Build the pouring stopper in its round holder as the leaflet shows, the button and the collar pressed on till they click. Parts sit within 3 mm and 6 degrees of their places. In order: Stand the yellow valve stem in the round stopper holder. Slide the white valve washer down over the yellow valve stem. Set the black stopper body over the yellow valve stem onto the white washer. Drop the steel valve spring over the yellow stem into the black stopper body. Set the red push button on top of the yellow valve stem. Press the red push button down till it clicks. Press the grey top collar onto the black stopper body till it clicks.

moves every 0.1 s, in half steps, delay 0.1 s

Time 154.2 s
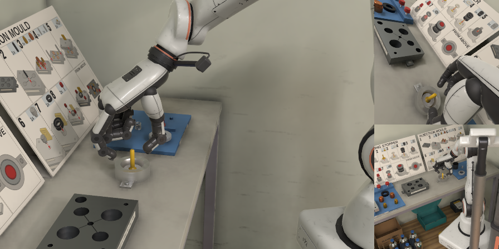C523 R473618493500600497407499463034t520529662i522606664m509562605r486558593l470556584e578508461

R490464551502530499500
R488478558502534499500t502499500
R489484553502536501500
R488490552502536501500
R490492549502534501500
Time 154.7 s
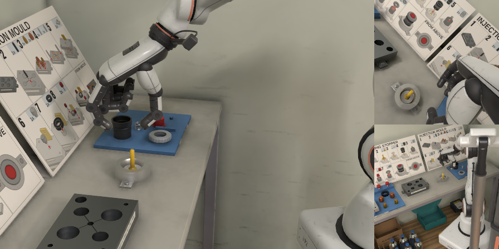C523 R469611507500600497400500493035t522527663i522606665m509562605r486558593l469556585e579508461

R490496549502534501500
R489496547504534501500
R490498549504536501500
R489500553504536501500
R486504558504534501500
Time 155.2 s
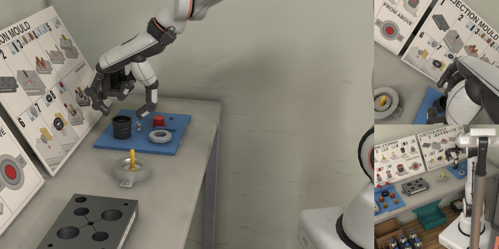C523 R466611521499600499403499526035t522527663i522606665m509562605r486558593l469556585e577508462

R485508561504530501500
R490510549502520501500
R493510533502510501500
R497506518
hold
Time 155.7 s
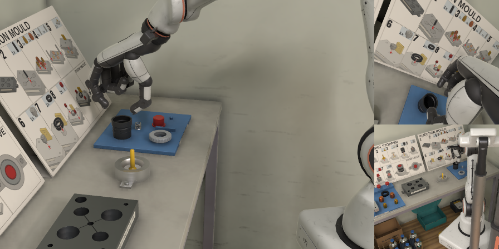C523 R463613533499600500409499541035t522527663i522606665m509562605r486558593l469556585e572510466

R502498499502502499500
hold
hold
R504510499
R506520498
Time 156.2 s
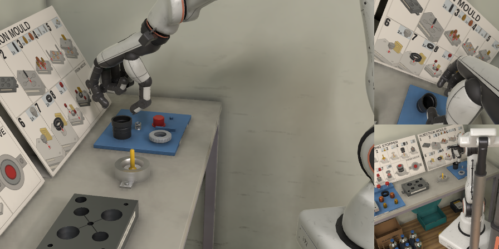C523 R463614533499600501409499542035t522527663i522606665m509562605r486558593l469556585e572510466

R506532500
R504538501
R504536501
R502526499
R502518499
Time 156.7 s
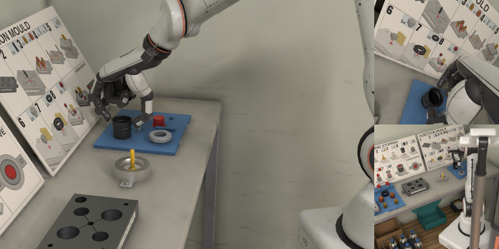C523 R464622533499600500409499542035t522527663i522606665m509562605r486558593l469556585e569511468

R501512498t501503496i501497495
R501506498t502505492i502495492
R500502500i501495493
Rt501503496i501496497
Rt500503499i500496499
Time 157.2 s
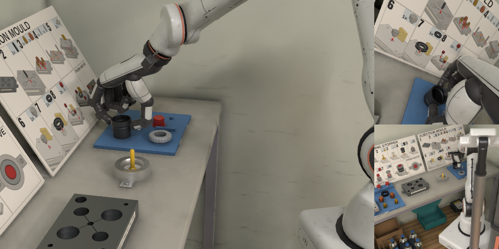C523 R464625533499600501409499542027t524532655i523600657m509562605r486558593l469556585e569511469

R501498498i501495500
Rt499499502i500498499
Rt500502501i501496498m500500497r500500498l501500498
Rt500507500i501494497m500499495r500500496l501501496
Rt501509499i501494498r500500496
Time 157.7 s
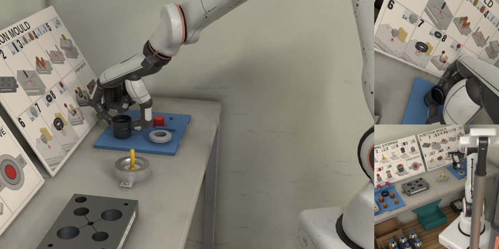C523 R464625533499600501409499542026t523532657i524597656m509562604r486558592l470556584e569511469

Rt501509496i501493498m500500495r500500496l501501496
R502496499m500500495r500500496l501501497
R502488499r500501496l501501497
R501478498t501507498m500500496r500501496l500501497
R503462489500498500500m500500496r500501496l500501497
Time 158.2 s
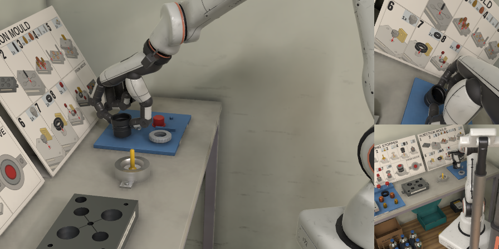C523 R464623533499600501409499542024t523534655i524597656m509561596r486558586l470558578e570511468

R506450473500496500500
R512448450498494501500m500500496r500501496l500501497
R517454430498492499500
R517464418496492499500m500501497r499501497l500501497
R519474411496492499500
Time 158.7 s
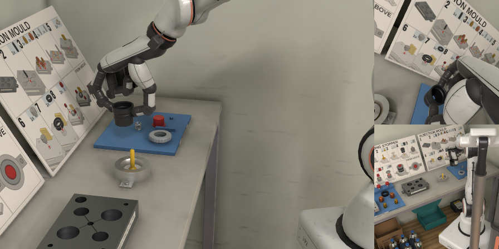C523 R467611521498600500407499537024t523534655i524597656m509562591r486559581l469559574e577508461

R520484408496490499500m500502499r499502499
R518490409496490499500
R516500416496492499500
R515506426496494499500
R513508446
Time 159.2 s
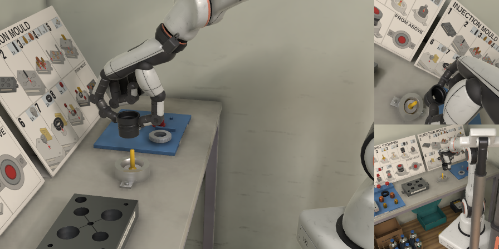C523 R473609496498600498405499530025t523534655i524597656m509564589r485561580l469560572e592506451

R509508466
R503506482
hold
hold
hold
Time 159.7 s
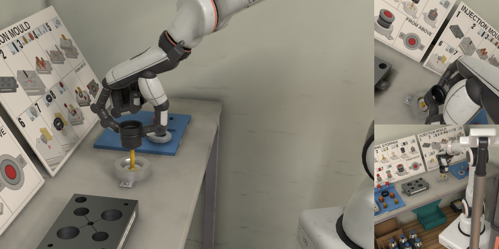C523 R474610491499600497404500530025t523534655i524597656m509564589r485561580l469560572e594506450

R502506499501498502500
R504510499502498506500
R504514501502500506500
R504514501
R502518499
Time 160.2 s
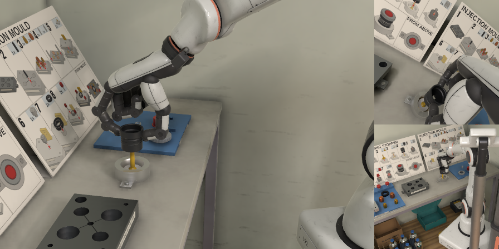C523 R474613491496600497404497529025t523534655i524597656m509564589r485561580l469560572e595506450

R500522500
R500528500
R500528500501500502500t502507498i501494499
R500528500
R502526499
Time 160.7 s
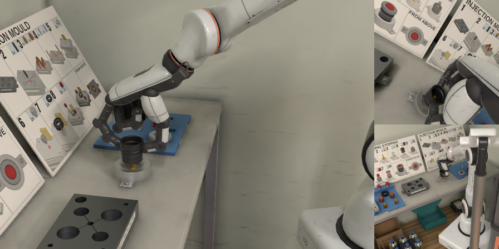C523 R474620491495600497404496529025t524534655i524597656m509564589r485561580l469560572e591506451

R500520500t501510496i501491498
R500512500t501507497i501493498
R502508499t500502499i500497499
R502504499t500499501i500500499
Rt499498501i500501500
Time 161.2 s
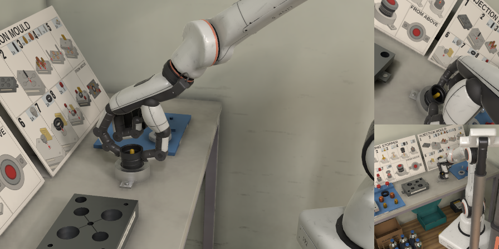C523 R474624491495600498404496529026t525533654i524598657m509564589r485561580l469560572e589506452

Rt499498501i500502500
Rt500497501i500503500
Rt499494506i498506506m500499502r500499502l500499502
Rt496496506m500499508r500498506l500500504
Rm500499508r500498505l500498505
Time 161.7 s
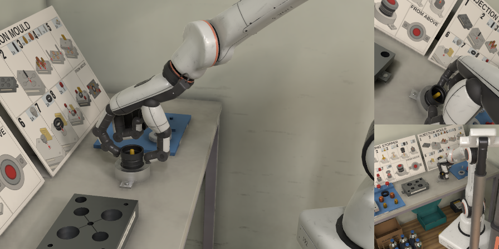C523 R474624491495600498404496529034t524528659i523604660m509563590r485560581l468559573e589506452

R500496500t497501501i500500501m500500509r500498509l501497508
R500486500m500500508
R500472500t503504495i501497495m500499508r500499508l502498507
R501450504500504500500t504510494i502492494
R502430512500510500500t503512494i502488495
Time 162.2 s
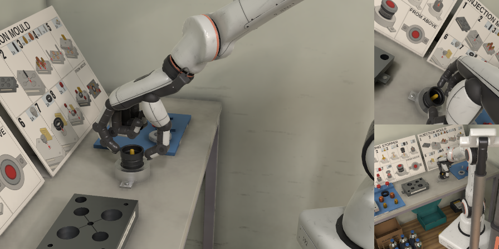C523 R474618492495600497405496530028t523532657i523601658m509562605r486557593l470555584e593506451

R502426529502522499500t502509497i502489498
R502432548501532498500i501494499
R501446558501536498500i501496500
R502462562502536499500t500502500i500498500
R502478562504536499500
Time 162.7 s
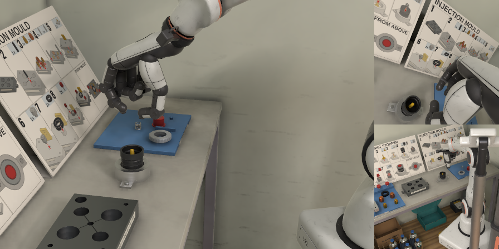C523 R474602504495600499417496555013t524541654i525590657m509561606r486557594l470555585e596507449

R500486563504538499500t500498500
R500496563504538499500t500501499i500497499m500500498r500500499l500500499
R501502560503538497500t500501500i500499500m500501500r501500500l500500499
R501510558503536497500t500503499i500498499m500500499r500500499
R501516558504536499500t500502500i500501500m500500501r500500501l501500500
